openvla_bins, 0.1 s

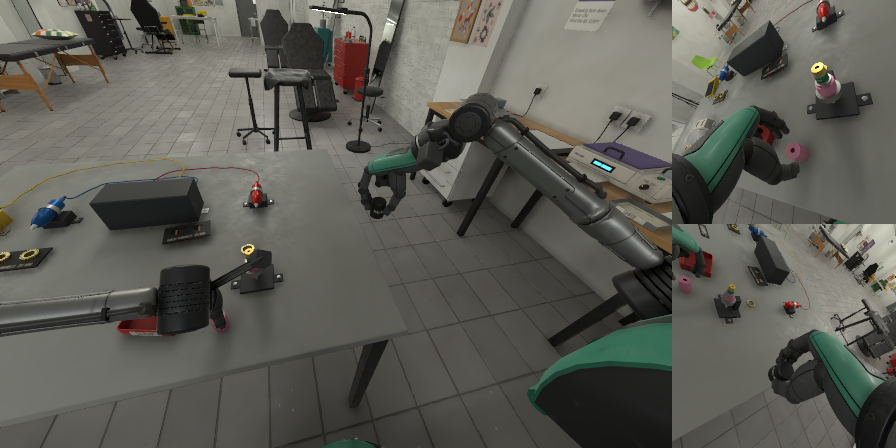R 87 -38 492, -4 74 67, -81 -41 41, 23, tips 15 27 124, 24 64 125, 6 65 125, -10 43 56, -22 42 51. L -237 169 464, -4 74 67, 67 52 -54, 48, tips 15 -15 124, 23 -78 126, 6 -78 125, -10 -41 66, -22 -40 59. Base. Head -20 34. Camera 1291, 5 -74 -67

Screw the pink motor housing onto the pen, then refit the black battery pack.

128 128 128 128 128 128 21 128 128 128 128 128 128 128 128 128 128 128 128 128 128 128 127 130 130 128 128 128 107 128 126 128 128 130 128 128 130 128 128 128 128 128 128 128 128 128 128 128 128
